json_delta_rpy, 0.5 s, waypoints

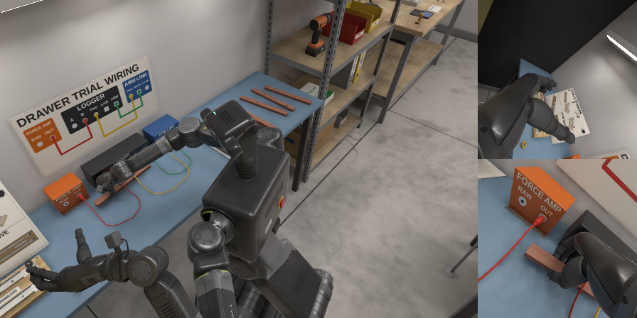R 633 48 848, 8 7 -99, 99 -11 7, 21, tips 17 30 124, 22 66 125, 4 66 125, -12 65 122, -28 62 109. L 257 457 1308, 96 -23 -14, -22 -97 9, 96, tips 15 12 123, 21 -106 124, 4 -106 125, -13 -107 122, -28 -104 102. Base. Camera -277 621 1994, 31 -63 -71, -89 -45 0

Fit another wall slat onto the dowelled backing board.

{"right": {"position": {"x": -24.7, "y": 118.3, "z": 18.6}, "rotation": {"roll": 2.6, "pitch": -2.0, "yaw": 18.2}, "grip": 0.07, "thumb": {"thumb_x": -1.0, "thumb_y": 25.9, "thumb_z": -9.0}, "index": {"index_x": -0.8, "index_y": -14.5, "index_z": -4.7}, "middle": {"middle_x": 0.0, "middle_y": -8.2, "middle_z": -2.8}, "ring": {"ring_x": -0.1, "ring_y": -2.7, "ring_z": -0.8}, "little": {"little_x": 0.0, "little_y": -0.1, "little_z": 0.0}}, "left": {"position": {"x": -0.2, "y": 0.5, "z": -0.1}, "rotation": {"roll": -0.1, "pitch": 0.0, "yaw": 0.0}}, "base": {"forward": 0.0, "left": 0.1, "turn_left": 0.0}}
